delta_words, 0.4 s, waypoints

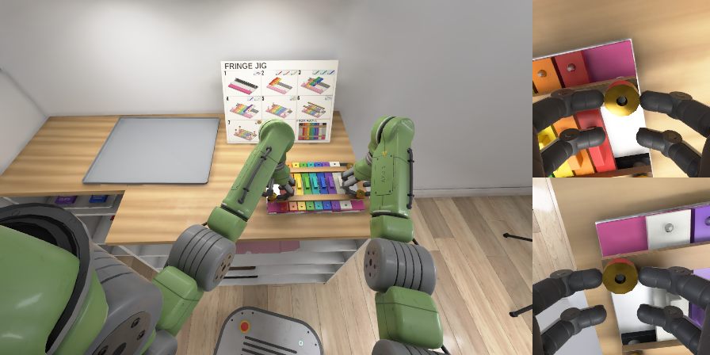R 304 630 409, 0 100 0, -99 0 10, 27, tips 18 -22 130, 18 22 131, -18 21 131, -18 -21 131. L 22 631 401, 0 100 0, -98 0 19, 27, tips 18 22 131, 18 -22 131, -18 -21 130, -18 21 131. Base. Camera 670, 0 81 59, 100 0 0

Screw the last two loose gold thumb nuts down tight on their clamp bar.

R left 15 near 6 ccw 54 close 1t500499500i500500500m500499499r500501500 L left 16 down 1 near 5 ccw 56 open 1t500501500i500500500m500500500r500500500 B500500500
